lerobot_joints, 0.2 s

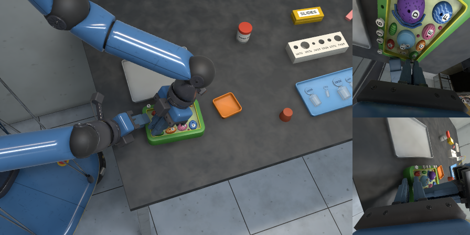R joints -39 7 64 41 -29 58, 442 170 37, 35 69 -63, 58 36 73, 16. L joints 2 25 52 21 -99 -137, 488 155 57, -34 -36 -87, 72 -69 0, 9. Torso joints 807. Camera 651 -261 1004, -12 44 -89, 95 32 4
{"right_j1.pos": -39.1, "right_j2.pos": 6.6, "right_j3.pos": 64.4, "right_j4.pos": 41.2, "right_j5.pos": -28.7, "right_j6.pos": 58.1, "right_grip.pos": 17, "left_j1.pos": 2.4, "left_j2.pos": 24.9, "left_j3.pos": 51.9, "left_j4.pos": 20.6, "left_j5.pos": -98.8, "left_j6.pos": -136.8, "left_grip.pos": 9, "t1.pos": 806.8}

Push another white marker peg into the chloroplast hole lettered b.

{"right_j1.pos": -39.1, "right_j2.pos": 7.4, "right_j3.pos": 62.4, "right_j4.pos": 41.1, "right_j5.pos": -29.1, "right_j6.pos": 58.2, "right_grip.pos": 15, "left_j1.pos": 2.4, "left_j2.pos": 26.1, "left_j3.pos": 48.2, "left_j4.pos": 20.5, "left_j5.pos": -96.5, "left_j6.pos": -137.7, "left_grip.pos": 7, "t1.pos": 806.0}
